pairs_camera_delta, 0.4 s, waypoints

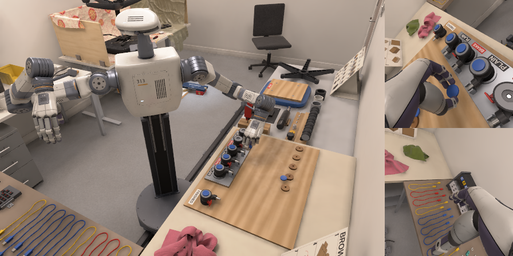R -473 6 972, 5 81 58, 25 55 -80, 96, tips 15 -12 123, 21 106 124, 4 106 125, -13 107 122, -28 104 102. L 280 86 1343, 6 82 57, 60 -49 63, 23, tips 15 -28 124, 24 -66 125, 6 -65 124, -10 -43 56, -22 -42 51. Base. Camera 959, -5 -81 -58

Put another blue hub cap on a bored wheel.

R: position x=+0 y=+0 z=+0 | L: position x=-34 y=-46 z=+69 rotation rx=+0.4 ry=+1.5 rz=+1.3 grip=-14 thumb thumb_x=+1 thumb_y=-11 thumb_z=-3 index index_x=-1 index_y=+6 index_z=-2 middle middle_x=+0 middle_y=+5 middle_z=-2 ring ring_x=+0 ring_y=+0 ring_z=+0 little little_x=+0 little_y=+0 little_z=+0 | base forward=+0 left=+0 turn_left=+0.0
